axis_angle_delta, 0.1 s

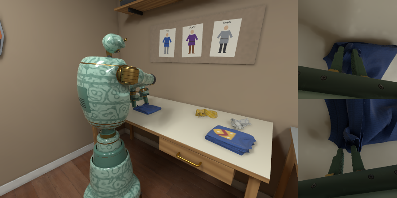R 365 136 842, 1 -8 -100, 15 -99 8, 18. L 539 144 841, 4 -33 -94, 5 -94 33, 18. Base. Camera -436 -949 1320, 65 70 -29, 73 -68 -1

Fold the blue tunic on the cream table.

right position: 0.0 0.1 1.7; rotation: 1.00 0.00 0.00 1.8
left position: -0.1 0.4 1.8; rotation: 0.98 0.08 -0.16 3.2
base: 0.0 0.0 0.0
